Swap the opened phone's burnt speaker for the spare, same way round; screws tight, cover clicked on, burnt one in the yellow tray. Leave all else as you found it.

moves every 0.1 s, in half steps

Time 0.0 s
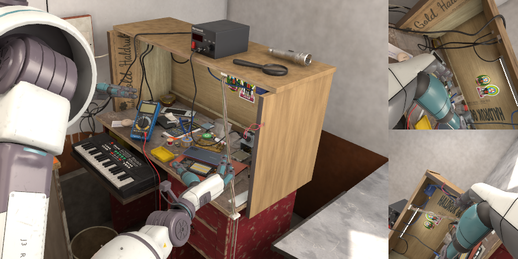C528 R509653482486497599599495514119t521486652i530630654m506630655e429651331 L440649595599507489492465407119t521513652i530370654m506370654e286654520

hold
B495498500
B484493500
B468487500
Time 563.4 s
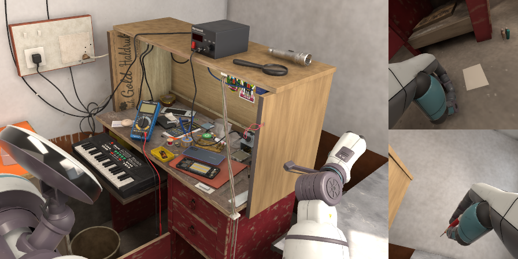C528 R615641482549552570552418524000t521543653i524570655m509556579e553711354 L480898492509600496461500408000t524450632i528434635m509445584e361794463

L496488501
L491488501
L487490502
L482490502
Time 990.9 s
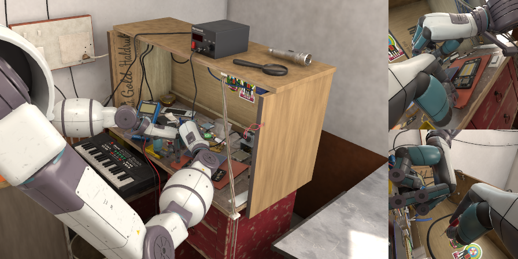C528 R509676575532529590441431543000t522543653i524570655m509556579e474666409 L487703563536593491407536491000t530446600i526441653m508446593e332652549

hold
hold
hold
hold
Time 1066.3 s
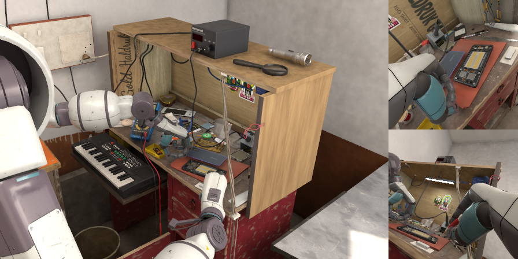C528 R521684501511549587524414545000t521543653i524570655m509556579e462663341 L488703566504599488405500469000t524451633i528434635m509445583e347652551

R552528452501506523500
R534518471
R514508489499502506500
hold
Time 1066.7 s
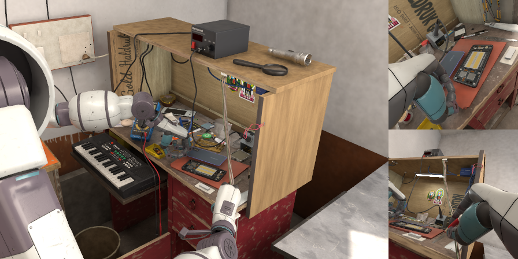C528 R529689492507550586537418544000t521543653i524570655m509556579e464661338 L488703566504599488405500469000t524451633i528434635m509445583e347652551

hold
hold
hold
L512500485500498500500
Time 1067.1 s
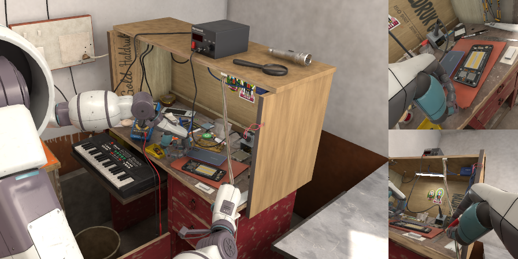C528 R529689492507550586537418544000t521543653i524570655m509556579e464661338 L488703566504599488405500469000t524451633i528434635m509445583e347652551

L522500471500496500500
L528500463500494500500
L529500464500494500500
L529500464500494500500
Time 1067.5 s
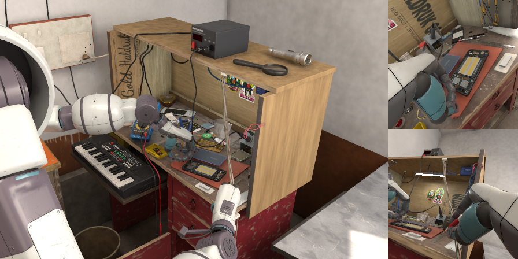C528 R529689492507550586537418544000t521543653i524570655m509556579e464661338 L493703560505599488406500465000t524450633i528434635m509445583e352655547

L528500465501494502500
L529500464500494500500
L529500464500494500500
L533500467500494500500
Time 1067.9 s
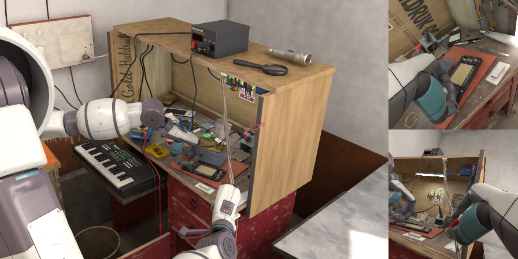C528 R529689493507550586537418544000t521543653i524570655m509556579e464661338 L499704552505599488408500461000t524450633i528434635m509445583e358658543

L538500471502494499500
L541500471
L542502473500496500500e542504484
L543498474500494500500e543502486
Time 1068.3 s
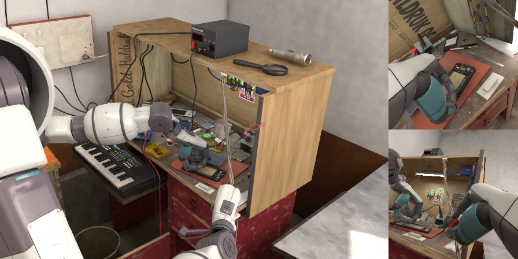C528 R529689493507550586537418544000t521543653i524570655m509556579e464661338 L507704546505599489409500458000t524450633i528434635m509445583e366660539

L542500473500494500500
L542502473
L544500472502496499500
L543498474502494499500
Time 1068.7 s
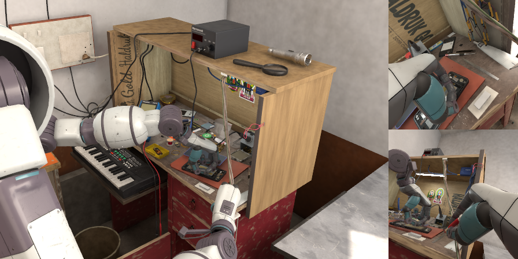C528 R529689493507550586537418544000t521543653i524570655m509556579e464661338 L514704542506599489410500456000t524450633i528434635m509445583e374660535

Rt503509498 L540500474500494500500
L530502480
L522502486
L516502492
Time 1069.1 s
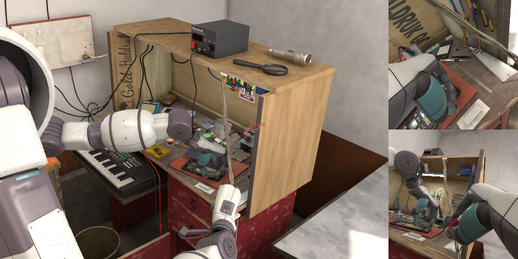C528 R529689492507550586537418544000t522543653i524570655m509556579e464661338 L522704537506599489412500453000t524450633i528434635m509445583e381661531

L515500493
L508500495
L505500497
hold
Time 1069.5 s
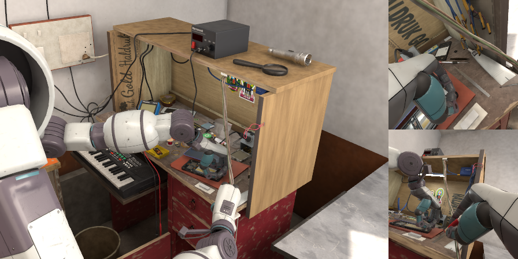C528 R529689493507550586537418544000t522543653i524570655m509556579e464661338 L524704536506599489412500453000t524450633i528434635m509445583e383661530

hold
L493500504
L489500509
L488500510
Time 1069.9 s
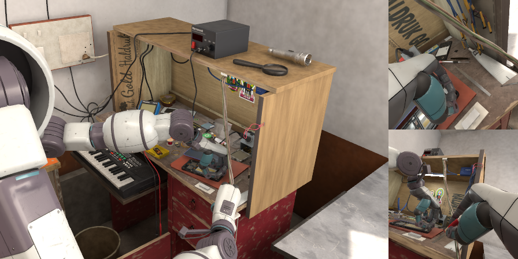C528 R529689492507550586537418544000t522543653i524570655m509556579e464661338 L523704536506599489412500453000t524450633i528434635m509445583e382661530

L488500510
L488500510
L489500512
hold
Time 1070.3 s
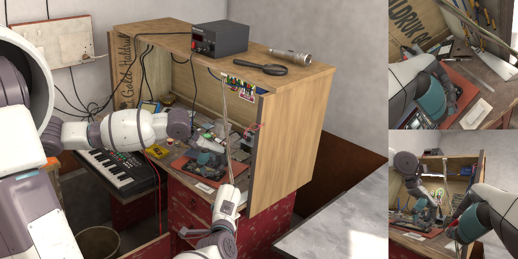C528 R529689492507550586537418544000t522543653i524570655m509556579e464661338 L521704539506599489412500453000t524450633i528434635m509445583e380661532

hold
Rt501510497i501492498
hold
hold
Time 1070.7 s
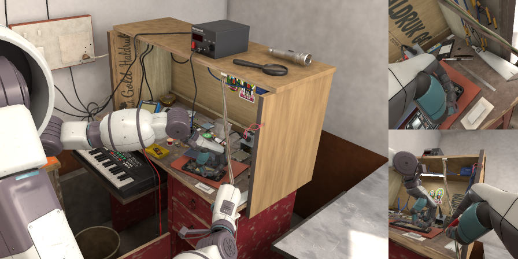C528 R529689493507550586537418544000t522543653i524570655m509556579e464661338 L521704539506599489412500453000t524450633i528434635m509445583e380661532

L502500496
L507500493
L510502489
L511502491
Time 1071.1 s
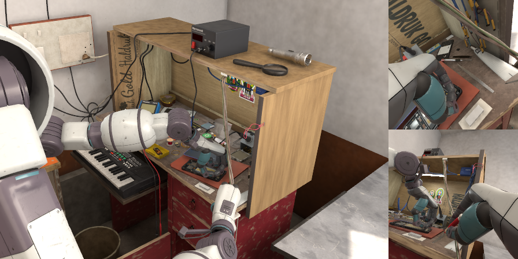C528 R529689493507550586537418544000t522543653i524570655m509556579e464661338 L522704538506599489412500453000t524450633i528434635m509445583e381661531

L510500489
L511498491
L507500493
L503504498
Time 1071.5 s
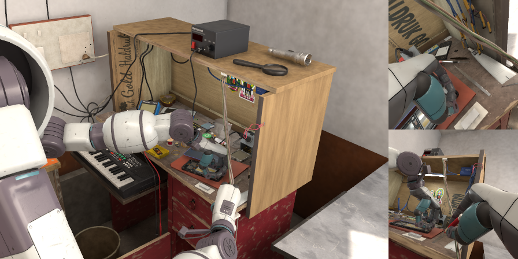C528 R529689493507550586537418544000t522543653i524570655m509556579e464661338 L524704536506599489412500453000t524450633i528434635m509445583e383661530

hold
L500504500
hold
Rt501508498i502491497
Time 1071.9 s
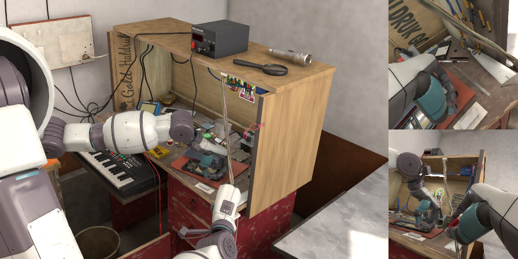C528 R529689493507550586537418544000t522543653i524570655m509556579e464661338 L524705536506599489412500453000t524450633i528434635m509445583e383661529

hold
hold
hold
L500502500
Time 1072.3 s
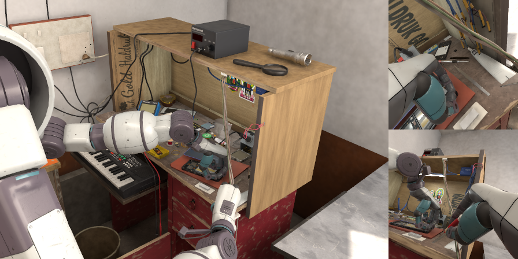C528 R529689493507550586537418544000t522543653i525570655m509556579e464661338 L524705536506599489412500453000t524450633i528434635m509445583e383661529

hold
L500504500
hold
L500504500
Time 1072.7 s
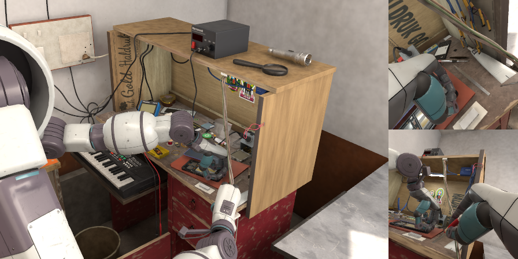C528 R529689493507550586537418544000t522543653i525570655m509556579e464661338 L524706536506599489412500453000t524451633i528434635m509445583e383661529

hold
L500502500
L500502500
L500504500
L500500500
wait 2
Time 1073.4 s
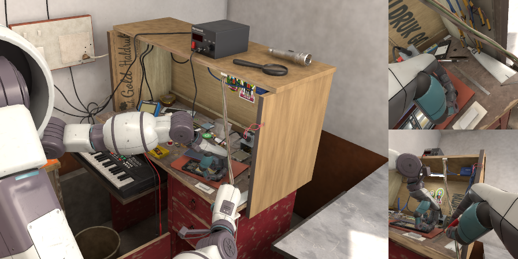C528 R529689492507550586537418544000t522543653i525570655m509556579e464661338 L524706536506599489412500453000t524451633i528434635m509445583e383661529

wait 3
Li500501499m500500501
Lt500499500i500500499m500501504
Lt500502500i500498500m500502505
Lt500505500i499495500m500502505
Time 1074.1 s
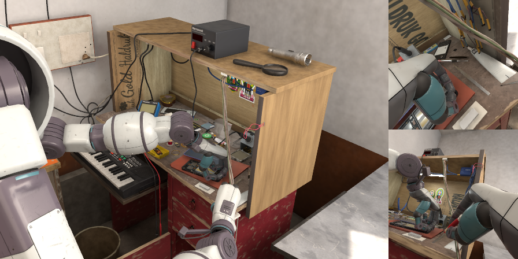C528 R529689493507550586537418544000t522543653i525570655m509556579e464661338 L524706536506599489412500453000t524451633i528432635m509447587e382661529

Lm500501504
Lm500500503
Lm500499502
Lt500500501m500499502
Lm500499501
Lm500499501
